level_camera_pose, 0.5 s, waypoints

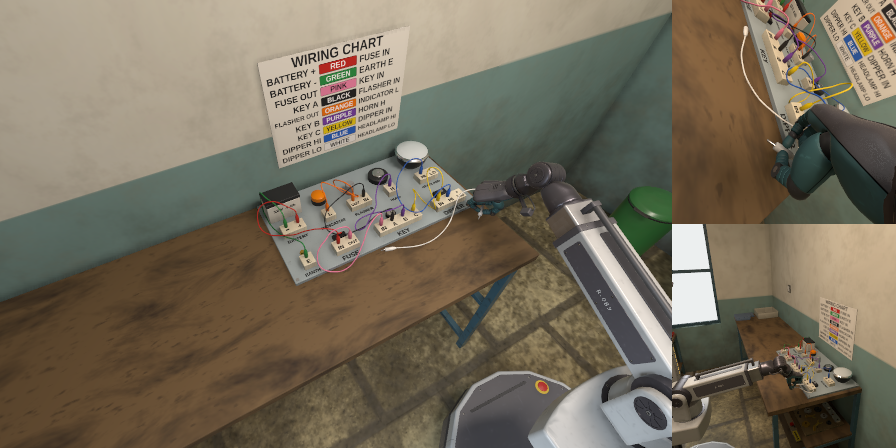R 429 789 708, 10 98 15, -91 3 41, 0, tips 18 37 104, 19 56 103, 7 33 71, -7 29 65, -17 31 58. Base. Camera 841, -2 76 65, 100 3 0
R607697427510598515409503541000t500500500i500500500m500500500r500500500l500500500 B500500500

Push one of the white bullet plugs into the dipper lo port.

R608709423502600496428504569000t501506497i501496498m500500501r500500499l501500501
